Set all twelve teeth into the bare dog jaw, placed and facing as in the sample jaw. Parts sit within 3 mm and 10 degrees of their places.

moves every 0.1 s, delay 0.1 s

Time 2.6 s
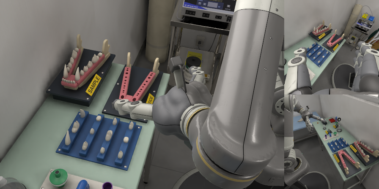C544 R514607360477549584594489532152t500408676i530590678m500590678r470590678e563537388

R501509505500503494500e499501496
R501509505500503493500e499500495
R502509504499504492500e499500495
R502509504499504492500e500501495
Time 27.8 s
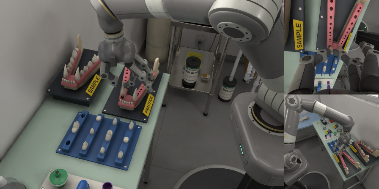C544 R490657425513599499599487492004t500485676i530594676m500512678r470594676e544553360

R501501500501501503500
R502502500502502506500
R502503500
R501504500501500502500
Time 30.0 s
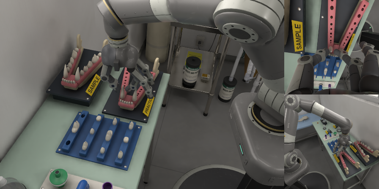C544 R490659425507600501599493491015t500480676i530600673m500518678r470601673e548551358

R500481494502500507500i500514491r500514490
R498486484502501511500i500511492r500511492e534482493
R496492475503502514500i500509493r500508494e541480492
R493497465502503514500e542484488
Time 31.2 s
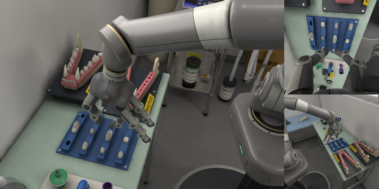C544 R479660378490600498597509476018t500478676i530624657m500520678r470625657e563554335

R495536486500501488500
R499526494499500493500
R500515499499500497500
R500506501
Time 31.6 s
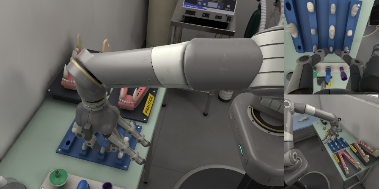C544 R477673372506600499597493475018t500478676i530624657m500520678r470625657e553563332

R500502501
R500501500
hold
hold
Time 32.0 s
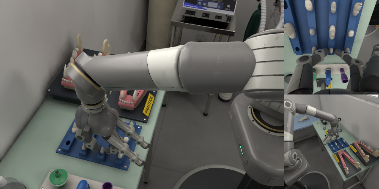C544 R477674372506600498597493475018t500478676i530624657m500520678r470625657e553563332

hold
R500501501t500505500m500495500
hold
Rt500505500m500495500
Rt500505500m500495500
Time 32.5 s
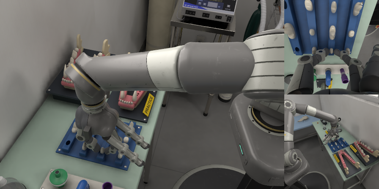C544 R477674372506600498597493475010t500482676i530624657m500515678r470625657e552564332

Rt500505500m500495500
Rt500502499m500497499
Rt500505498i500496503m500492496r500496503
Rt500508496i500493506m500486493r500493506
Rt500509496i500492506r500493506
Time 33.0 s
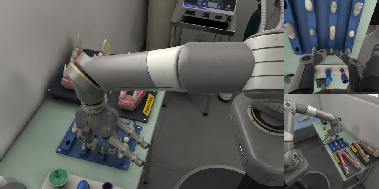C544 R477674372506600498597493475006t500484676i530622659m500513678r470622659e552564332

Rt500510496i500492506m500486494r500492506
R501496500i500492506r500492506
R501491500i500492505r500492506
R500478500i500492505r500492505
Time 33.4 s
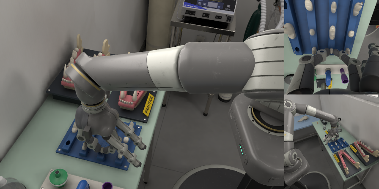C544 R477673372506600498597493475005t500484676i530612667m500513677r470613666e553563332

R500465500500500501500i500492505r500492505
R501456503500500504500i500492505r500493504
R503455508499499507500i500492505r500492504
R506465519500498511500i500493504
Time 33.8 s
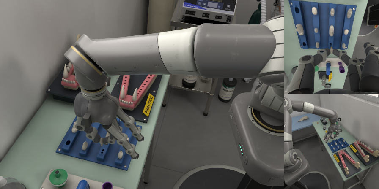C544 R478657373502600498597498475005t500484676i530602673m500513677r470604672e563553337

R509478532501498515500r500494503e535470520
R513490545502497516500r500495502e532471526
R516498556504496514500
R515501561506495508500
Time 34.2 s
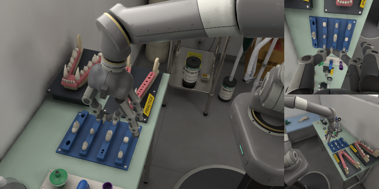C544 R482649389480598499596519479005t500484676i530597676m500513677r470596676e576541347

R514500561507495501500
R512499557505496494500e475506508
R511500552502497489500e456519496
R508501545500497486500e447526497
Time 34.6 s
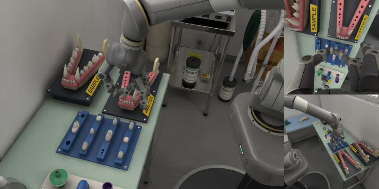C544 R487649415481598504597519488005t500484676i530597676m500513677r470595676e566543353

R507504538498497485500e448526507
R505509529497498486500e456521515
R503517517497499489500
R501522507498499493500
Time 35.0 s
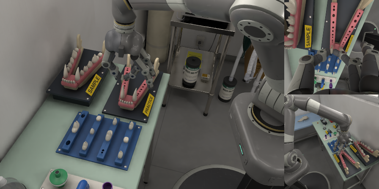C544 R490652430502600501600498491005t500484676i530597676m500513677r470595676e546552357

R500524502
R500520500
R500512500500500500500
R500505500
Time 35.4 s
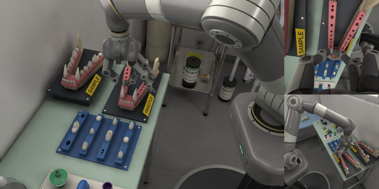C544 R490661431507600499599493492005t500484676i530597676m500513677r470595676e541556358

hold
hold
hold
R500501500500500501500
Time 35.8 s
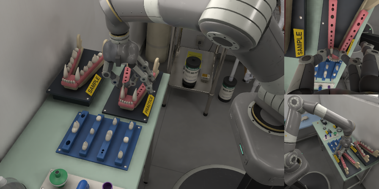C544 R490662431507600499599493492005t500484676i530597676m500513677r470595676e541556358

R500502500500499504500
R501503500500499504500
R501504500499499502500
R499505500
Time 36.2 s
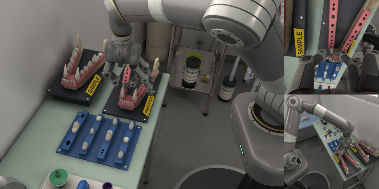C544 R491664431502600499600498494005t500484676i530597676m500513677r470595676e542555359

R499505500
R501505500
R501505500
R500505500
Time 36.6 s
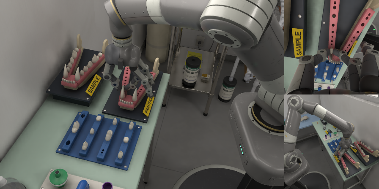C544 R490666431502600499600498494005t500484676i530597676m500513677r470595676e541556359

R500505500
R500504500
hold
hold
R500502500t500506498m500493498
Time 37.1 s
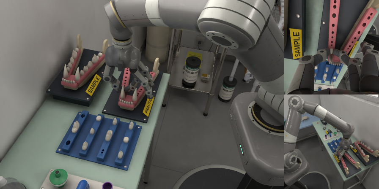C544 R490667431502600499600497494005t500484676i530597676m500513677r470595676e541556359

Rt500501500m500499500
Rt500499500m500501500
R500501500t500497500m500503500
R500499500t500497499m500504500
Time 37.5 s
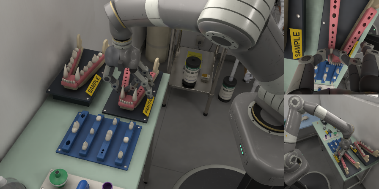C544 R490667431502600499600497494008t500482676i530597676m500514677r470595676e540556359

R500494500t500496500i500506497m500506501r500507497
R500484500t500496500i500516491m500505501r500518490
R500475500500500501500i500521487r500520488
R501471499501498503500i500517488r500518488
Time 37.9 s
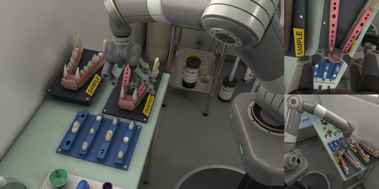C544 R490661431502600499600498494018t500478676i530612668m500519678r470610668e544554359

R501472498503495505500i500511491r500513491
R500480495505486509500i500508493r500509493
R500490491507476513500i500505496
R500496487510467514500i500505496
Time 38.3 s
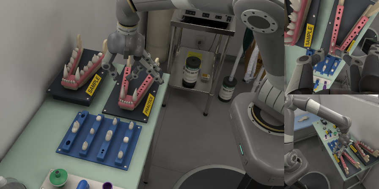C544 R490652429488599504598512516019t500477676i530621660m500520678r470623658e559544358

R500499485512460512500r500501499
R498501483513457509500r500501499
R497501484514456505500i500502498
R497500483514456501500
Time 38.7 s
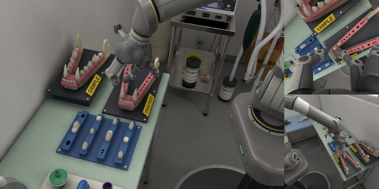C544 R489652422469595508566515574019t500477676i530623659m500520678r470624657e579533369

R497500483514456499500
R497500483514457498500
R497500484515457498500
R496500484515457498500
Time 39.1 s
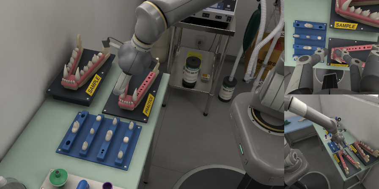C544 R488652414466594508504494600019t500477676i530623659m500520678r470625657e586530379

R497500484514457497500
R497500484514457495500
R496501484513458494500
R496506486510463492500
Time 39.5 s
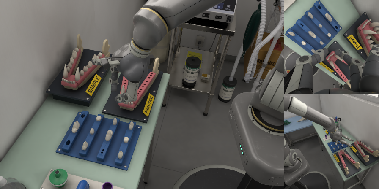C544 R486652407467594505442475577019t500477676i530623659m500520678r470625657e586530381

R497511488507468490500
R497516490506471488500
R496526490504473487500
R496535491502476487500
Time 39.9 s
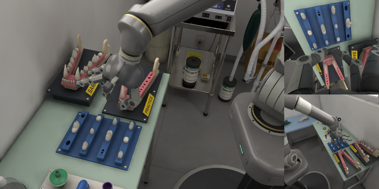C544 R485660402482598503410483540019t500477676i530623659m500520678r470625657e573534373

R497536495501484489500i500503497
R499530498500492493500
R500518499499497497500
R501508500
